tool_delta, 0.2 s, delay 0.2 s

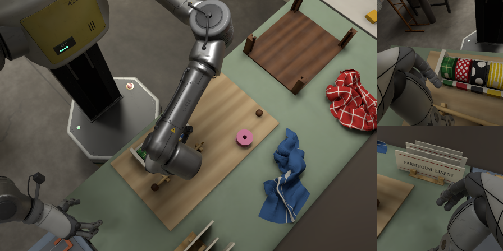R -297 947 75, 31 91 29, 68 0 -73, 77, tips 11 4 134, 26 97 136, 7 97 135, -11 44 71. L -61 951 235, 25 96 15, 97 -24 -10, 33, tips 13 -17 134, 16 -85 136, 7 -47 80, -11 -43 72. Base. Camera 1093, 0 94 35, 100 0 0

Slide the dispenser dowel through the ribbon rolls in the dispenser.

R500500500500500500501t500499500i500500500m500500500r500500499 L456467518493491535499t500500500i500500500m500500501r500501499 B500500500
